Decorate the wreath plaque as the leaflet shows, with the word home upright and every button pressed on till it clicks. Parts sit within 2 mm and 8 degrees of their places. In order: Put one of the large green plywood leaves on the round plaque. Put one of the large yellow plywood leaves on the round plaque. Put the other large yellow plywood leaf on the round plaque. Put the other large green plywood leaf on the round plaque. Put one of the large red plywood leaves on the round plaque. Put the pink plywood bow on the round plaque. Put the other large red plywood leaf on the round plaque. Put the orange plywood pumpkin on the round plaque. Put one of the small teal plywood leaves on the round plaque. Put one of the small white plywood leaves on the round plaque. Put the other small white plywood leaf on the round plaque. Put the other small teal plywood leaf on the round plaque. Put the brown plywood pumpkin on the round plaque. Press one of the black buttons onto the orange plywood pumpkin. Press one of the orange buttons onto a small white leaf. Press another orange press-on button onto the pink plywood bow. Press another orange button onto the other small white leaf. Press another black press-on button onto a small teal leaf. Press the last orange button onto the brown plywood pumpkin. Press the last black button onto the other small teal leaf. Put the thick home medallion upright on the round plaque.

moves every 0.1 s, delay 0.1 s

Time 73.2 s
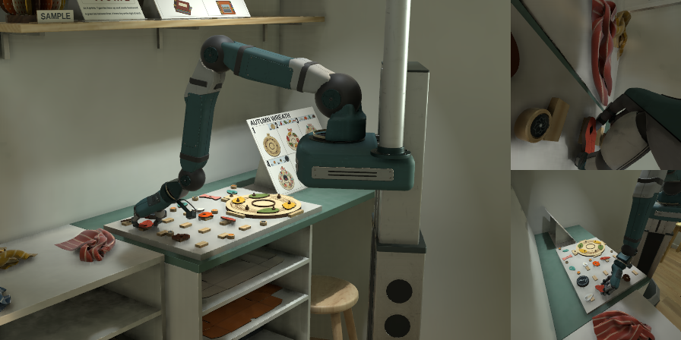C514 R415661737480574564405500470024t515520624i515573625m506544569e472534706

R499499501493504498500
R499499501491506498500
R499499500490507498500
R499499500489508498500
R499499501488510498500
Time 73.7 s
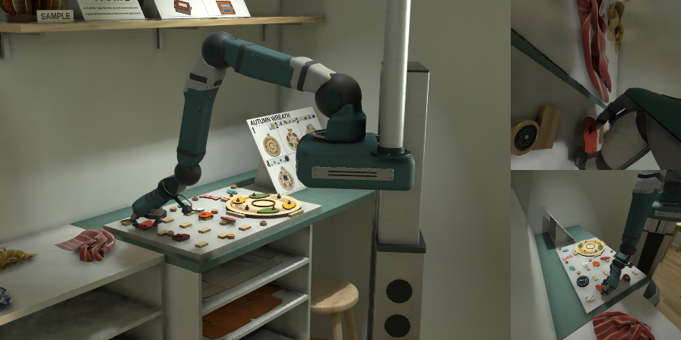C514 R415661737488583555402500479024t515520624i515573625m506544569e473532706

R499499501487512498500
R499499501486513498500
R499498501485515499500
R498498502485517501500
R499499502485518502500
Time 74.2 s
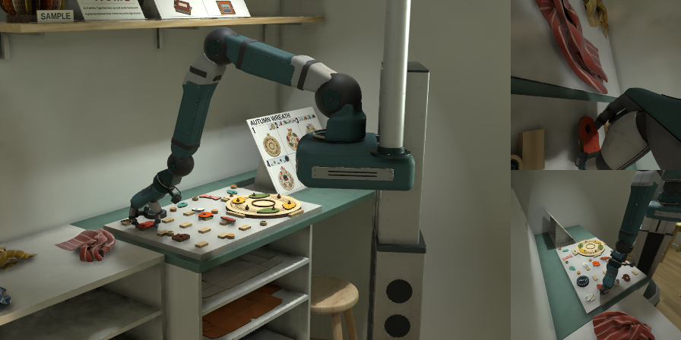C514 R415661736501594534400500502023t515520624i516573625m506544569e474529707

R500499502484520502500
R500499501484521503500
R500500501484522505500t502504500i500496500m500500499
R501500501485523507500
R502500502485524508500
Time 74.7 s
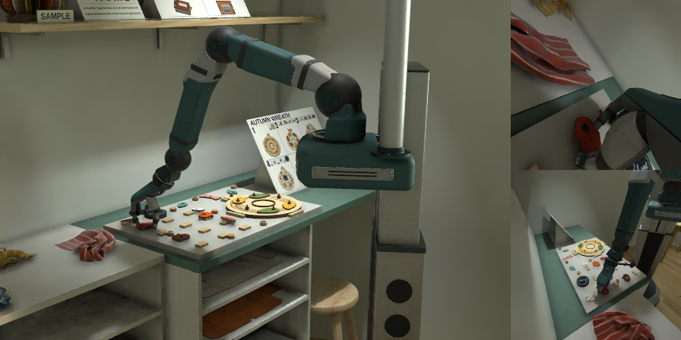C514 R415661736502600505408500539024t516520624i515574625m506544569e475528708

R502500502486523509500
R503501502487522510500
R503501502489521510500
R503501501489519511500
R502501501491518512500
